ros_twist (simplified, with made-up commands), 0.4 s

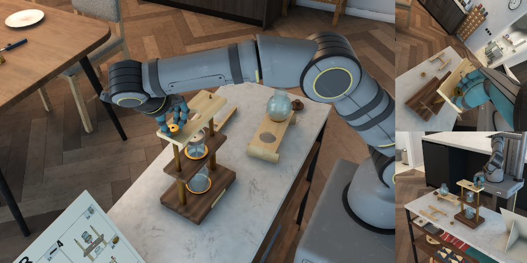R 492 133 303, 0 1 -100, -5 -100 -1, 18, tips 12 25 104, 17 55 104, 3 54 104. Base. Camera 117 589 843, 41 -60 -69, -85 -52 -5

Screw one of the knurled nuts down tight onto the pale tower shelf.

twist: {linear: {x: -0.001, y: 0.000, z: 0.001}, angular: {x: -0.02, y: -0.01, z: -0.14}}
gripper: {position: 0.003}
thumb: {thumb_x: 0.000, thumb_y: 0.000, thumb_z: 0.000}
index: {index_x: 0.000, index_y: 0.000, index_z: 0.000}
middle: {middle_x: 0.000, middle_y: 0.000, middle_z: 0.000}
cmd_vel: {linear: {x: 0.000, y: 0.000}, angular: {z: 0.000}}
